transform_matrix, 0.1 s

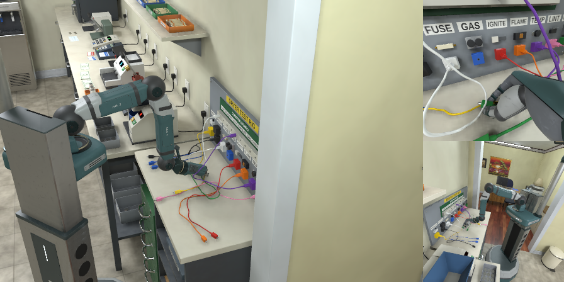R 554 -278 834, 71 16 -68, 22 -98 0, 4, tips 15 30 125, 16 55 126, 7 43 71. Base. Camera -946 -1194 2007, 75 44 -50, 50 -86 0
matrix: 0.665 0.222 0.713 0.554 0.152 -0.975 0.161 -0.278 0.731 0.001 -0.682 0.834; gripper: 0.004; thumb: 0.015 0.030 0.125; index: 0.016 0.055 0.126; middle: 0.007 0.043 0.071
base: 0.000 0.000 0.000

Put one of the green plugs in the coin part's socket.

matrix: 0.668 0.222 0.711 0.554 0.155 -0.975 0.159 -0.278 0.728 0.004 -0.685 0.833; gripper: 0.000; thumb: 0.016 0.041 0.122; index: 0.017 0.044 0.122
